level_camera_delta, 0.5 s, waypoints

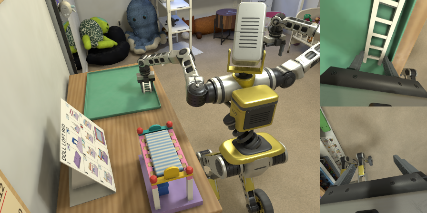R 598 693 1362, 0 100 0, 97 0 24, 110. L -153 894 1394, 0 100 0, 99 0 13, 53. Base. Camera 913, -5 60 80, 100 8 0

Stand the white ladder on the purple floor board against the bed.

L495448463492499499490 B500500500
